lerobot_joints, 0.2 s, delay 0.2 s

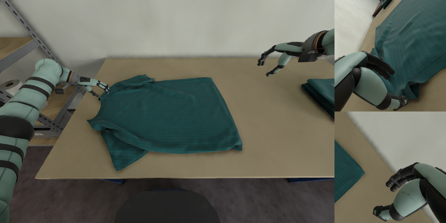R joints 104 101 -82 107 103 -54 40, 576 -365 222, 17 3 -99, 97 17 17, 41, tips 13 13 104, 17 66 105, 4 66 105. L joints 66 55 -29 43 140 -101 -50, 634 353 32, 5 -17 -98, -27 95 -18, 44, tips 13 -11 104, 18 -68 105, 4 -67 105. Torso joints 159. Base. Head 0 40. Camera 201 0 461, 59 0 -81, 0 -100 0
{"right_j1.pos": 103.9, "right_j2.pos": 101.1, "right_j3.pos": -82.1, "right_j4.pos": 107.0, "right_j5.pos": 103.1, "right_j6.pos": -54.1, "right_j7.pos": 40.4, "right_grip.pos": 51, "right_thumb_x.pos": 12.9, "right_thumb_y.pos": 12.5, "right_thumb_z.pos": 104.3, "right_index_x.pos": 17.5, "right_index_y.pos": 65.9, "right_index_z.pos": 105.0, "right_middle_x.pos": 3.7, "right_middle_y.pos": 65.9, "right_middle_z.pos": 105.2, "left_j1.pos": 66.0, "left_j2.pos": 54.6, "left_j3.pos": -28.7, "left_j4.pos": 43.5, "left_j5.pos": 139.7, "left_j6.pos": -101.3, "left_j7.pos": -50.1, "left_grip.pos": 55, "left_thumb_x.pos": 12.6, "left_thumb_y.pos": -10.9, "left_thumb_z.pos": 104.3, "left_index_x.pos": 18.0, "left_index_y.pos": -67.6, "left_index_z.pos": 105.4, "left_middle_x.pos": 3.7, "left_middle_y.pos": -67.5, "left_middle_z.pos": 105.4, "t1.pos": 159.0, "forward.pos": 0.0, "left.pos": 0.0, "turn_left.pos": 0.0, "pan.pos": 0.0, "tilt.pos": 40.0}

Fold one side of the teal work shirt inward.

{"right_j1.pos": 103.8, "right_j2.pos": 101.0, "right_j3.pos": -82.2, "right_j4.pos": 107.0, "right_j5.pos": 102.9, "right_j6.pos": -53.9, "right_j7.pos": 40.4, "right_grip.pos": 50, "right_thumb_x.pos": 13.3, "right_thumb_y.pos": 13.5, "right_thumb_z.pos": 103.9, "right_index_x.pos": 17.4, "right_index_y.pos": 66.3, "right_index_z.pos": 105.5, "right_middle_x.pos": 3.1, "right_middle_y.pos": 66.6, "right_middle_z.pos": 105.5, "left_j1.pos": 63.2, "left_j2.pos": 61.3, "left_j3.pos": -30.1, "left_j4.pos": 56.8, "left_j5.pos": 137.4, "left_j6.pos": -96.1, "left_j7.pos": -40.9, "left_grip.pos": 54, "left_thumb_x.pos": 12.6, "left_thumb_y.pos": -10.4, "left_thumb_z.pos": 104.1, "left_index_x.pos": 18.0, "left_index_y.pos": -67.5, "left_index_z.pos": 105.4, "left_middle_x.pos": 3.7, "left_middle_y.pos": -68.2, "left_middle_z.pos": 104.7, "t1.pos": 159.7, "forward.pos": 0.0, "left.pos": 0.0, "turn_left.pos": 0.0, "pan.pos": 0.0, "tilt.pos": 40.0}
